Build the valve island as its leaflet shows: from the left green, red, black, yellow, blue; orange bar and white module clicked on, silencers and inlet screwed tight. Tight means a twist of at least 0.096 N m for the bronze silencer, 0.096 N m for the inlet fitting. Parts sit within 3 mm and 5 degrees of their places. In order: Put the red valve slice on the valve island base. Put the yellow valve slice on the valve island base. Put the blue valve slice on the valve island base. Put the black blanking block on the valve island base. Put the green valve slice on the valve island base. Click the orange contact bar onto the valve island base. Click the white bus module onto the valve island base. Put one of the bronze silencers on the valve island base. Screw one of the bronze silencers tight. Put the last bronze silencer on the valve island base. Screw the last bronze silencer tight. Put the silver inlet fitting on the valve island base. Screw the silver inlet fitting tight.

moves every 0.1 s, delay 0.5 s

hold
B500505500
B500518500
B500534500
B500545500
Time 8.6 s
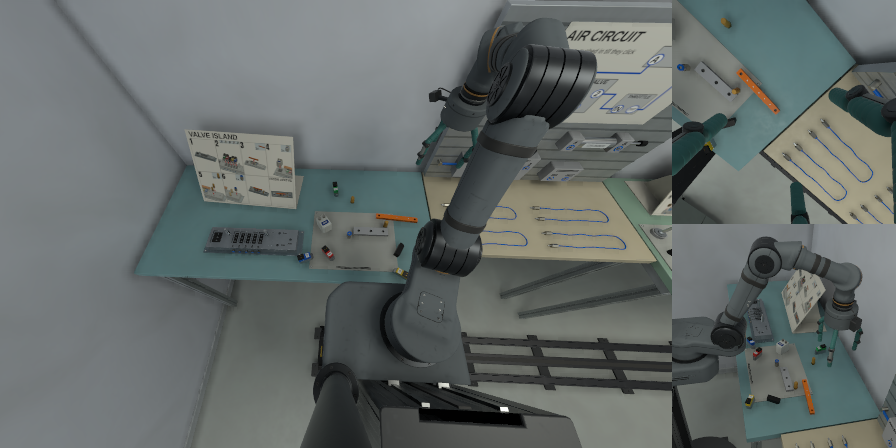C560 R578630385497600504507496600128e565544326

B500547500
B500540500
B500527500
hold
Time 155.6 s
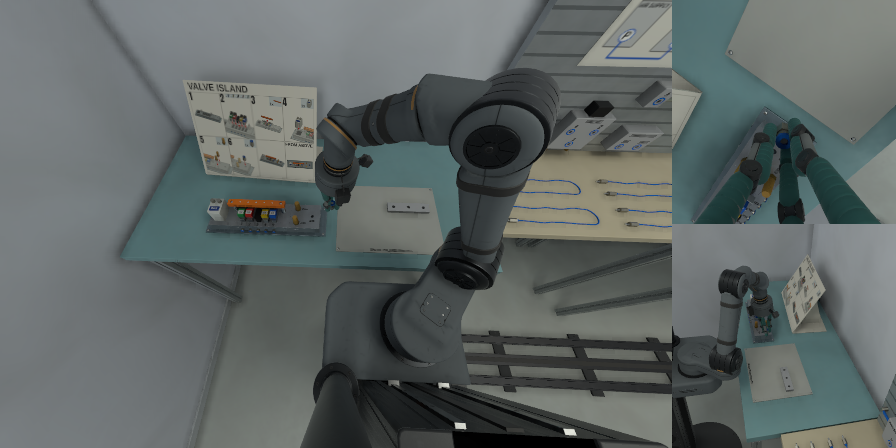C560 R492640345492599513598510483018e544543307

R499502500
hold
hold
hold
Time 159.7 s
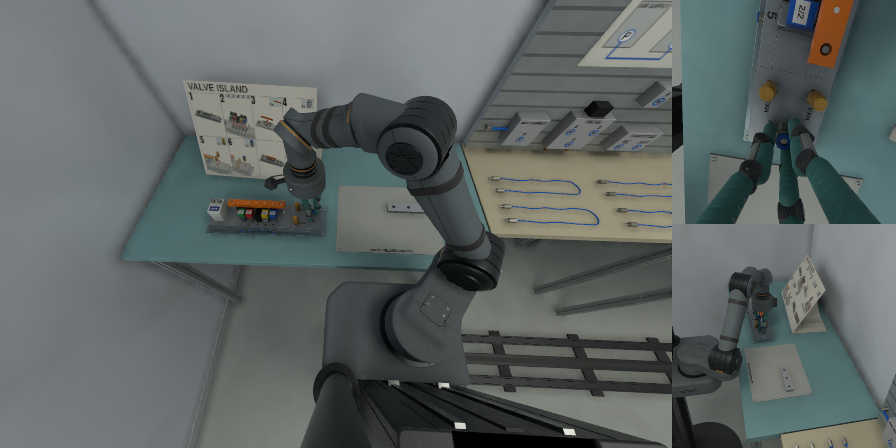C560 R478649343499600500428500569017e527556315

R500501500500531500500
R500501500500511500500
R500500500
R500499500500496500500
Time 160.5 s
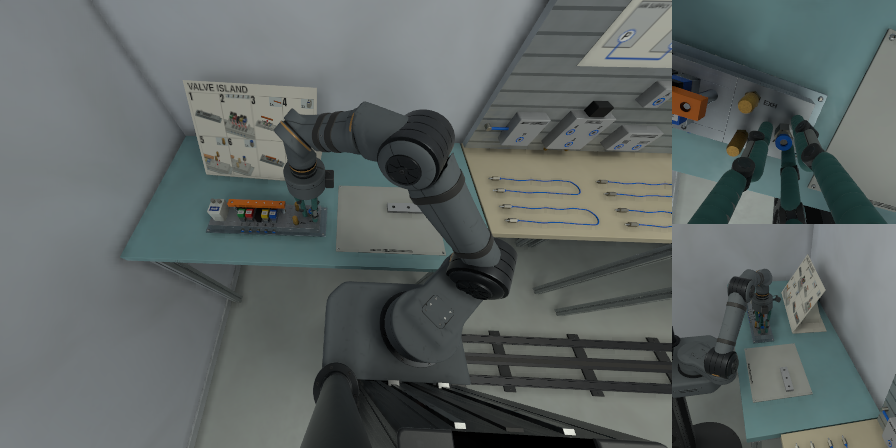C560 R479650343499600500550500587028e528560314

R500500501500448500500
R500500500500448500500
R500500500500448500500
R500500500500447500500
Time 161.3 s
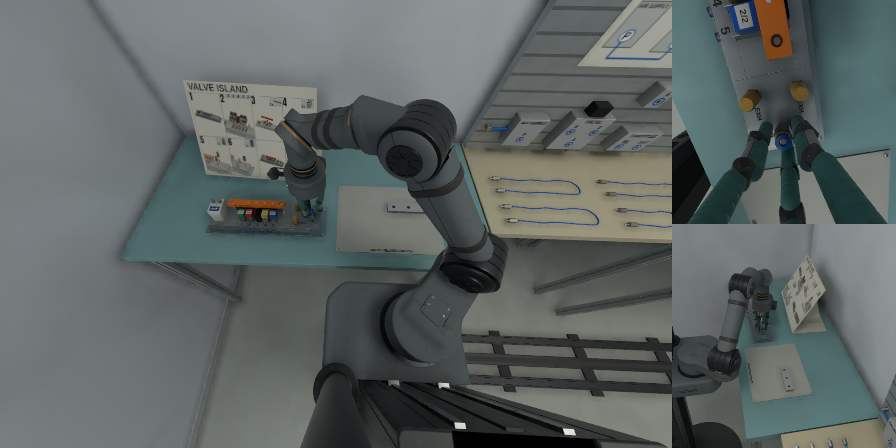C560 R479649343499600500442500581028e527556315

R500500500500448500500
R500500500500448500500
R500500500500448500500
R500500500500448500500
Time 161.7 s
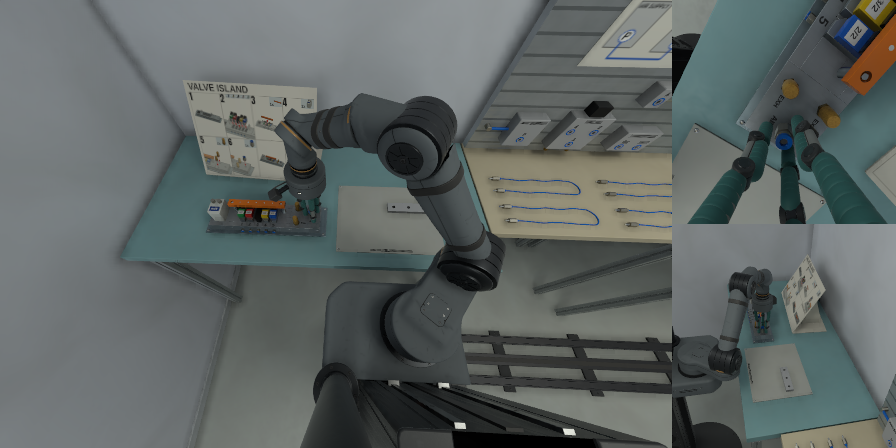C560 R478649343499600500401499514028e527555315

R500500500500448500500
R500500500500448500500
R500500500500447500500e498501501
R500500500500447500500
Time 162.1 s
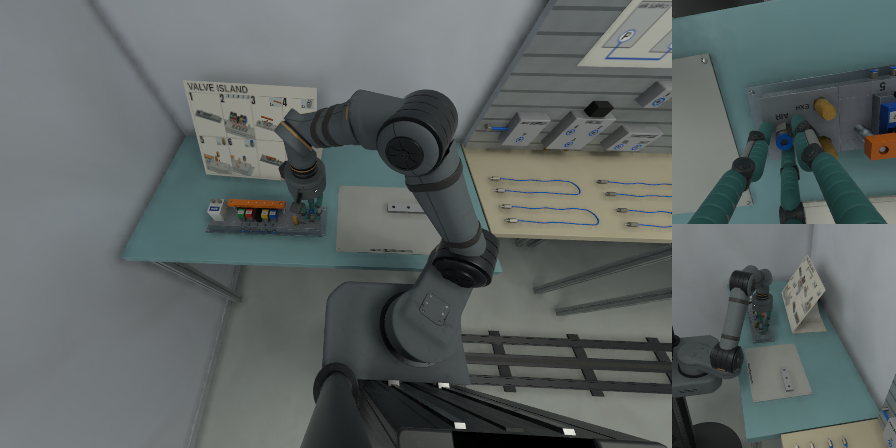C560 R478649343499600500421499438028e527554316

R500500500501448500500
R500500500501448500500
R500500500500448499500
R500500500500448499500
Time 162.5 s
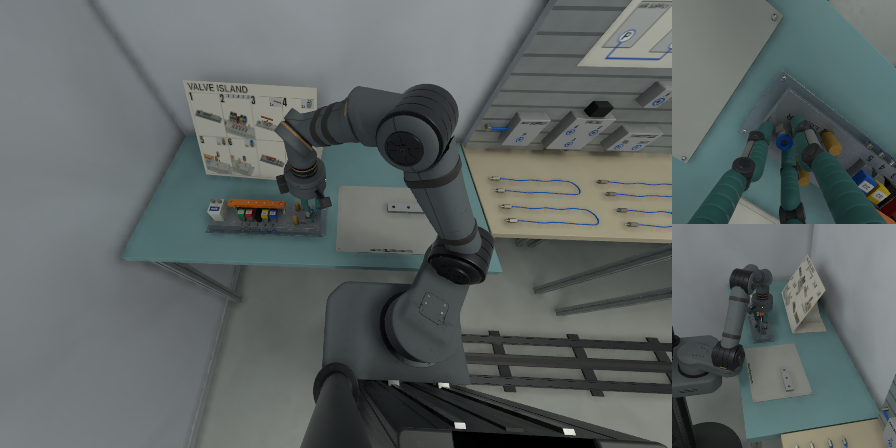C560 R479649343499600500490500401028e526552316

R500500500500448500500
R500500500500451500500
R500500500500470500500
R500500500500490500500
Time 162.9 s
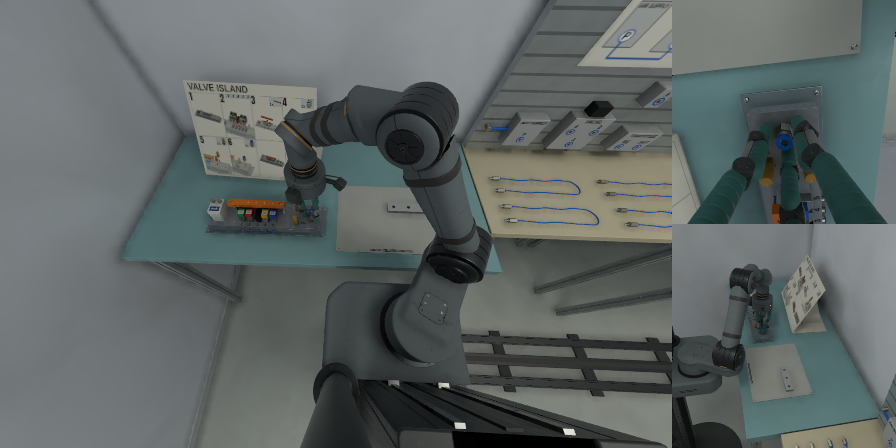C560 R479649343499600500565501424028e526551316

hold
R500500500500501500484
hold
R500500500500500500500
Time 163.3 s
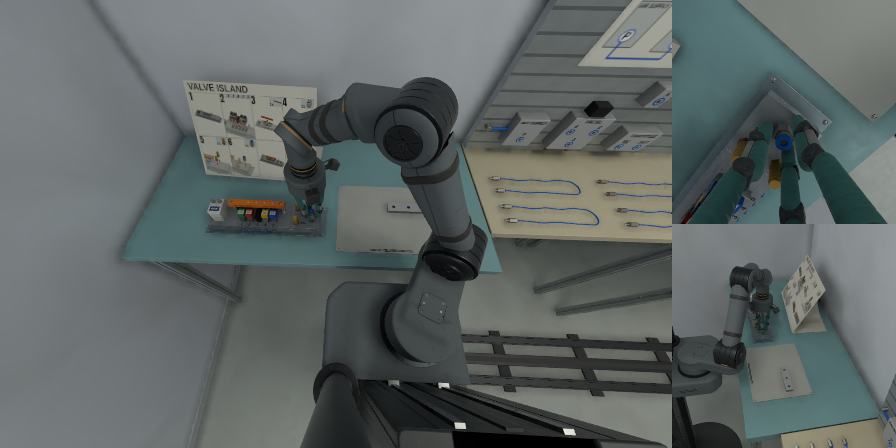C560 R479649343499600500600501492028e525550317

hold
hold
hold
R500500500500500500490
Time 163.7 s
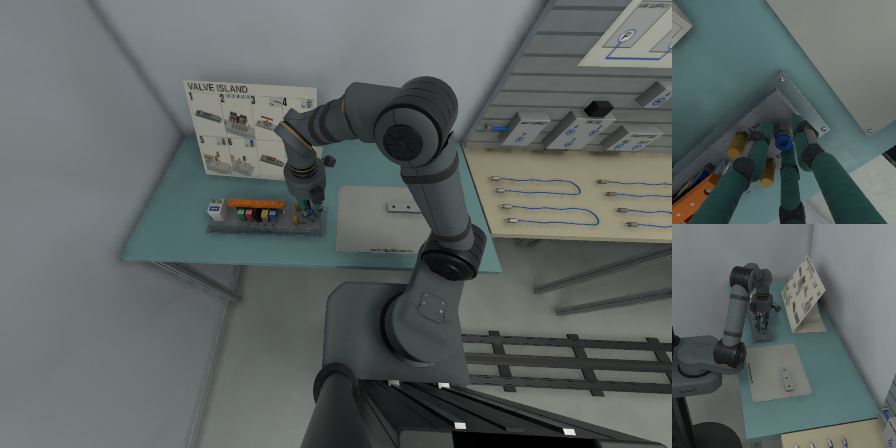C560 R479649343499600500600501501026e525550317

hold
hold
hold
hold
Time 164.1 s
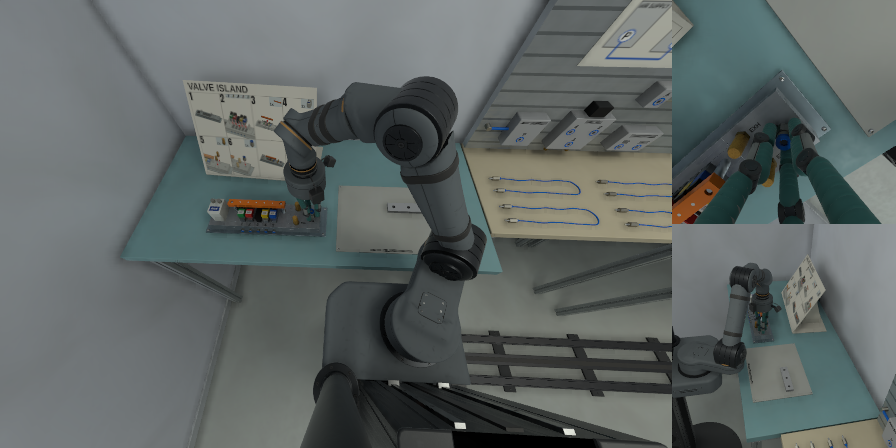C560 R479649343499600500600501501018e525550317

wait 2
R500500500500522500500e502503499
R500500500500545500500
R500500500500552500500
R500500500500552500500
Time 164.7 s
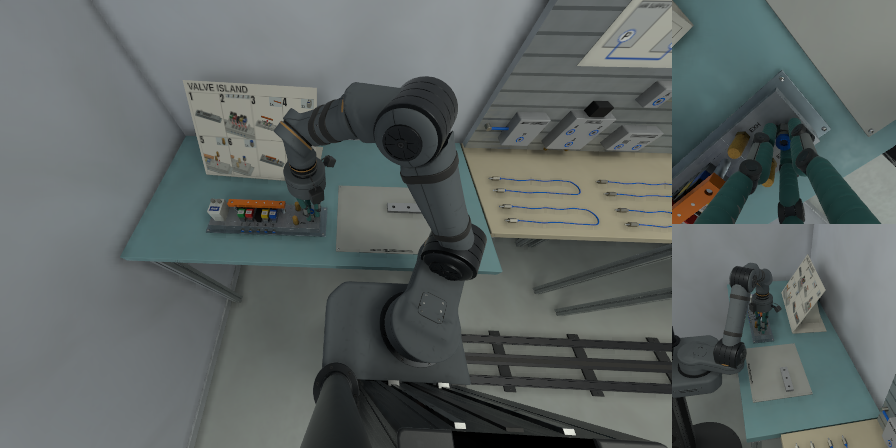C560 R478649343499600500600501501018e525550317

R500500500500552500500
R500500500500553500500
R500500500500553500500
R500499500500552500500
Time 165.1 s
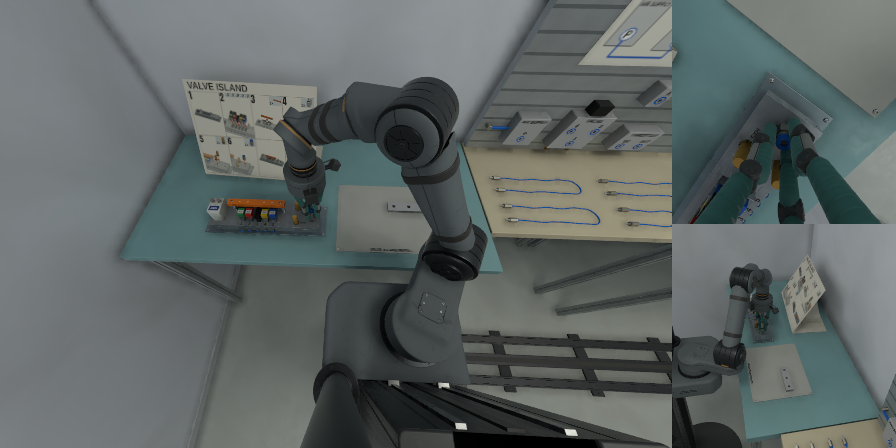C560 R478649343499600500595501468018e526550316

R500499500500552500500
R500499500500552500500
R500499500500552500500
R500499500500552500500
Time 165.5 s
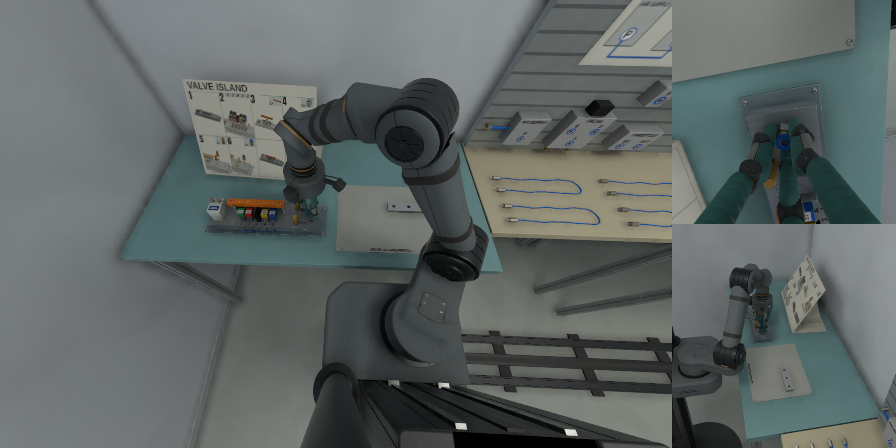C560 R478649343499600500542500409018e526551316

R500499500500553500500
R500499500500553500500
R500499500500552500500
R500499500500552500500
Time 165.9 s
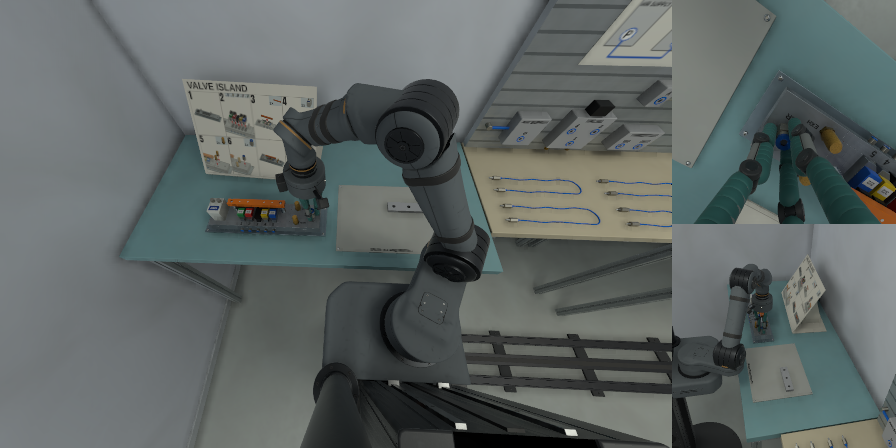C560 R478649343499600500464500407018e526551316

R500499500500552500500
R500499500500552500500
R500499500500553500500e505514495
R500499500500553500500
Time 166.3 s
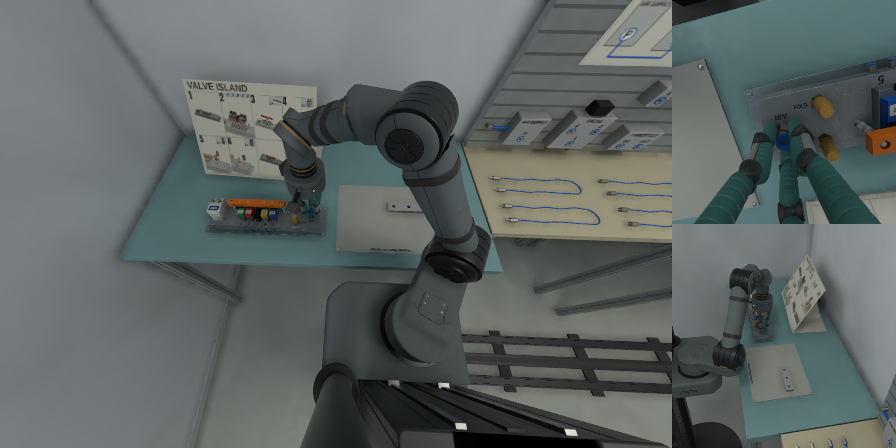C560 R478649343500600500408500462018e526551316

R500499500500552501500
R500499500500552500500
R500499500500552500500
R500499500500553500500
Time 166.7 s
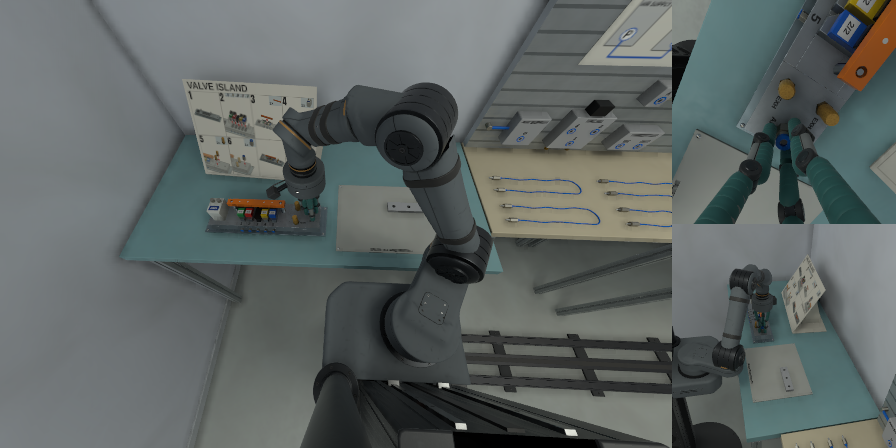C560 R478649343500600500408500540018e526552316

R500499500500553500500e501506498
R500499500500548500510
R500499500500530500500
hold
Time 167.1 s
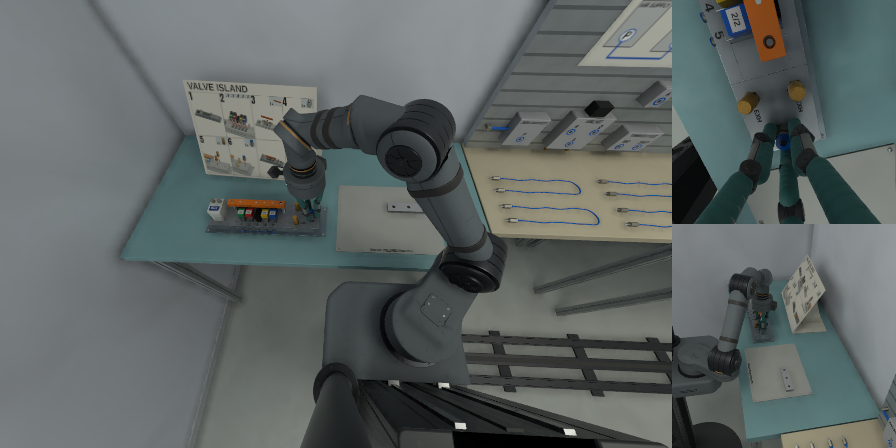C560 R479649343500600500465500594018e527557315

hold
R501500500500496500500
R501500500500477500500
R500500500500458500500
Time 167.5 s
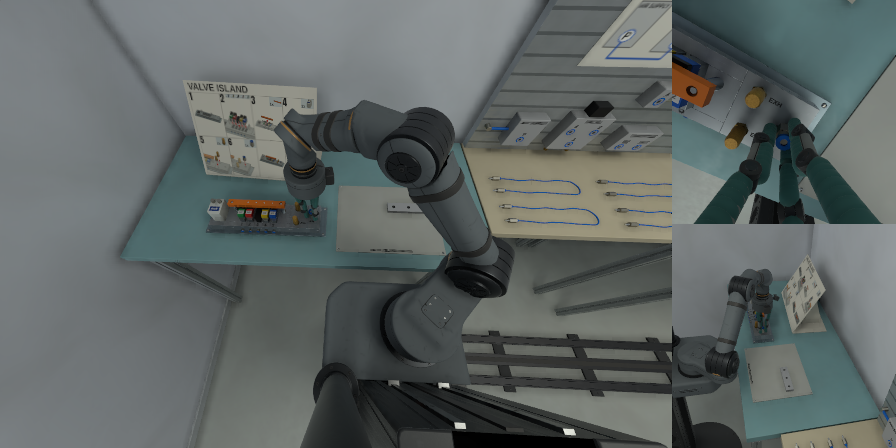C560 R478650343499600500541500591020e528559314

R499500500500449500500
R500500500500448500500
R500500499500448500500
R500500500500447500500
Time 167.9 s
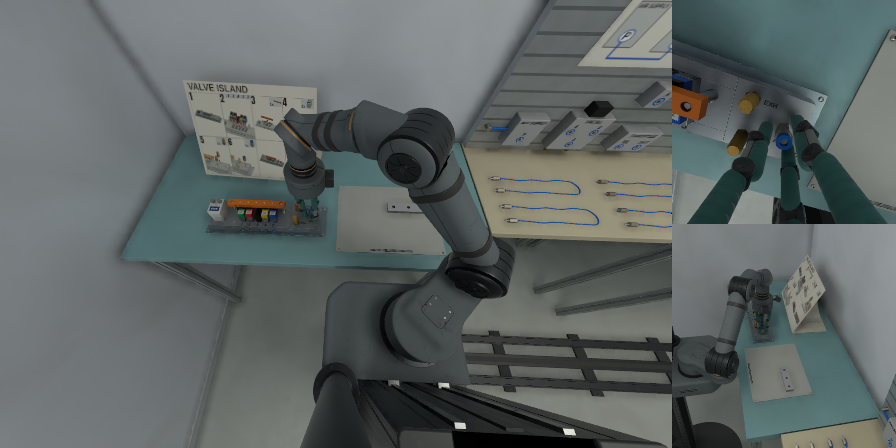C560 R479649343499600500548501588028e528559314

R500500500500447500500e500499500
R500500500500448500500
R501500500500448500500
R500500500500448500500
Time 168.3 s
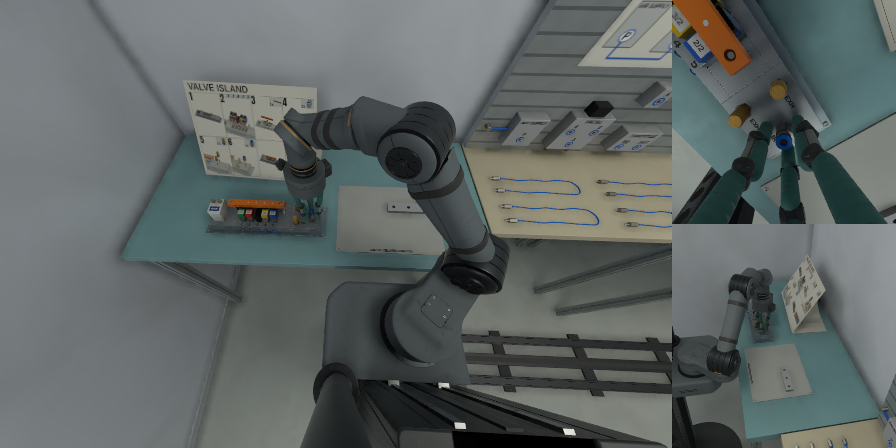C560 R479649343499600500478500598028e527557315

R499500500500448500500
R500500500500448500500
R500500500500448500500
R500500500500448500500
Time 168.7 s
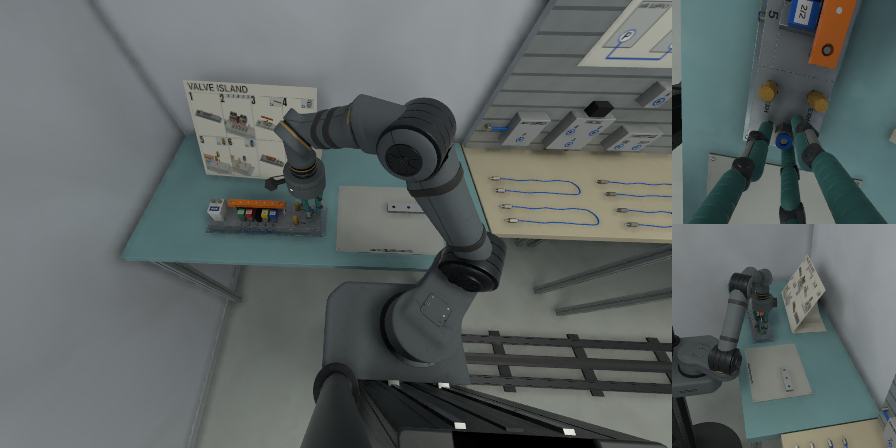C560 R478649343500600500414500552028e527556315

R500500500500447500500
R500500500500448500500e500501500
R500500500500448500500
R501500500500448500500
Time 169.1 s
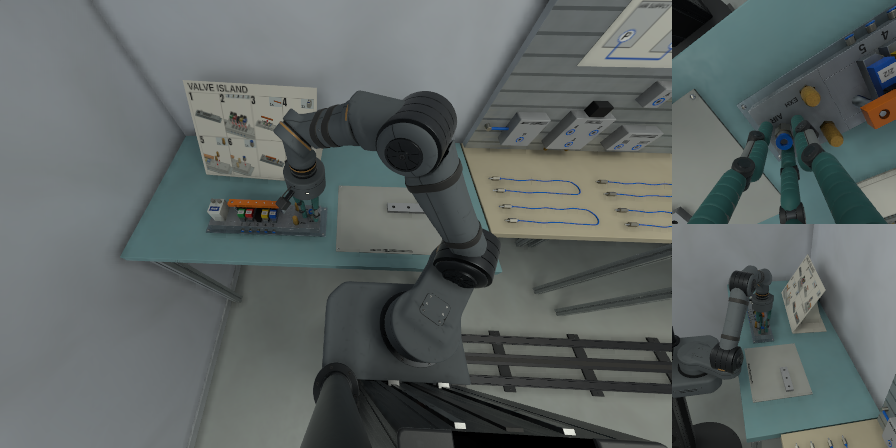C560 R479649343500600500403500474028e527554316

R500500500500448500500
R500500500500448499500
R500500500500447499500
R500500500500448500500
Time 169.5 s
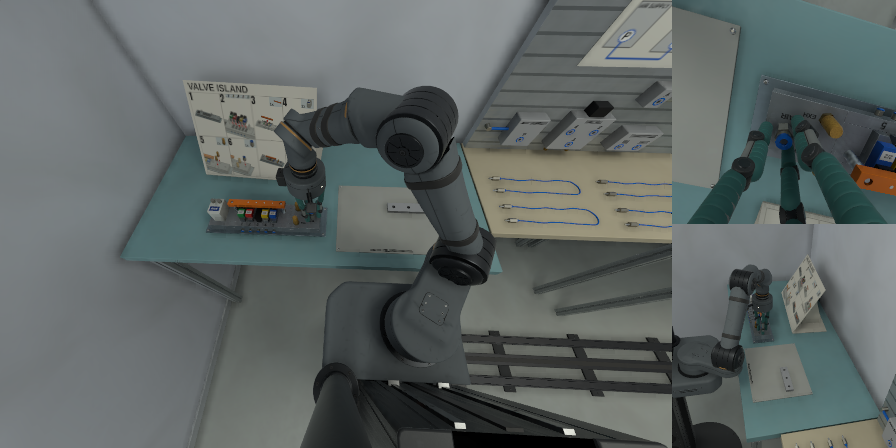C560 R478649343499600500452500412028e527553316

R500500500500448500500
R500499500500448500500
R500500500500448500500
R500501500500451500500
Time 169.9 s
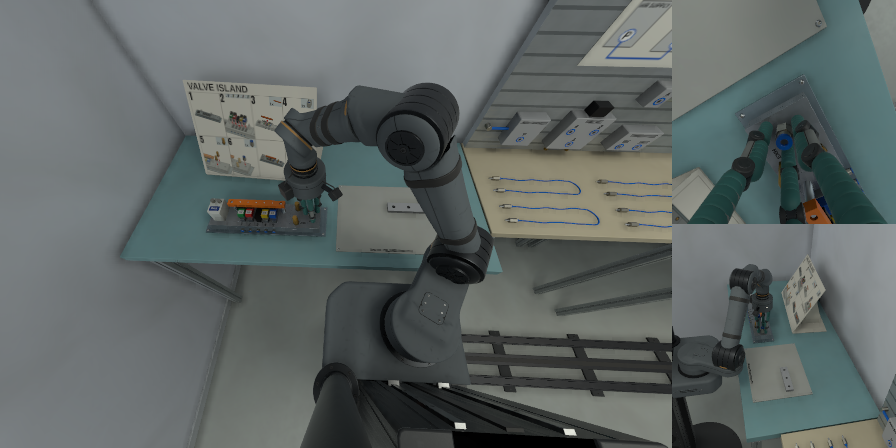C560 R479649343499600500530500404028e526552316

R500500500500470500500
R500500500500490500500
R500500500
R500500500500500500484
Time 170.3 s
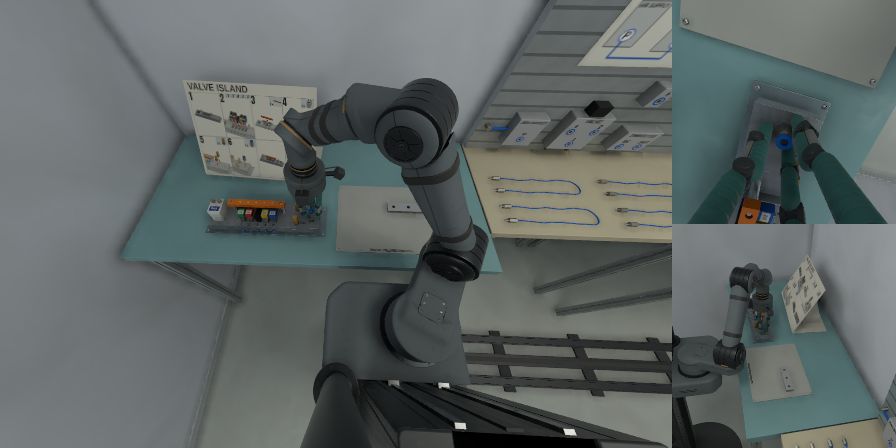C560 R479649343499600500589501455028e526551317

hold
hold
hold
hold
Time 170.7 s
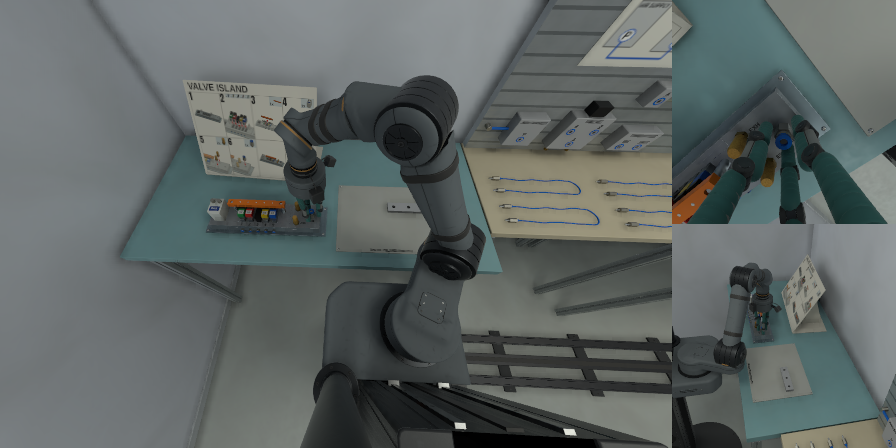C560 R479649343499600500600501501028e525550317

hold
hold
R500499500500501500490
hold
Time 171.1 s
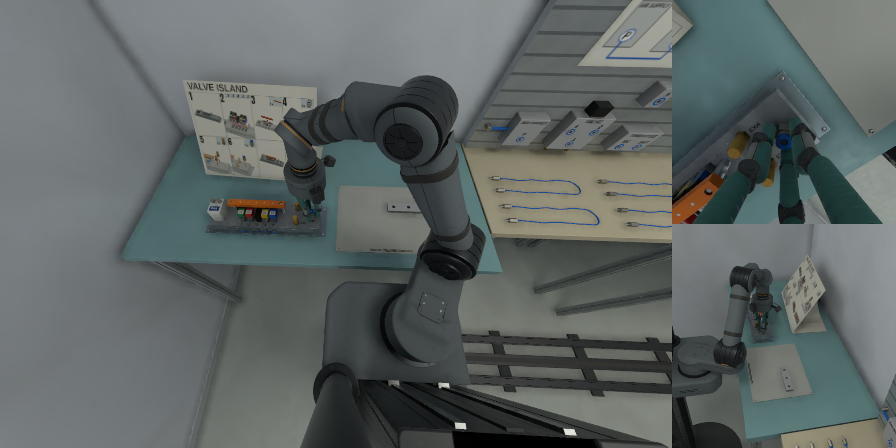C560 R478649343499600500600501501020e525550317

hold
hold
hold
hold
